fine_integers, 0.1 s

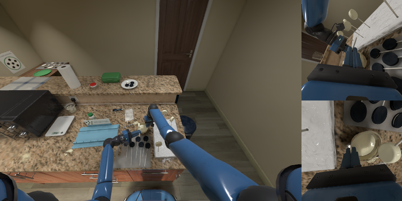R 623 16 971, -5 21 -98, -30 93 22, 5. L 514 83 1051, 48 -86 -20, -43 -3 -90, 3. Base. Camera 113 -2 1776, 72 -1 -69, -2 -100 0
62307,1636,97063,4791,-30692,-3444,508,51410,8262,105095,-10520,21367,-19477,335,0,0,0

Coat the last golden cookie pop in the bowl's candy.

62318,1637,97035,4763,-30665,-3416,2008,51401,8279,105107,-10512,21362,-19480,600,-7,9,2
